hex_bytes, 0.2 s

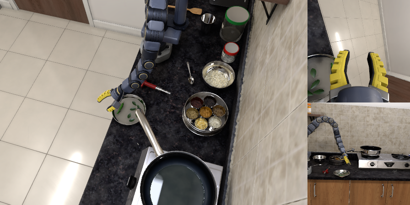R -200 954 496, -72 66 -21, -66 -56 50, 38. Camera 1097, 0 89 46, 100 0 0

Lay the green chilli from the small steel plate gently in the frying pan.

77573885F8BB8E88FAACB
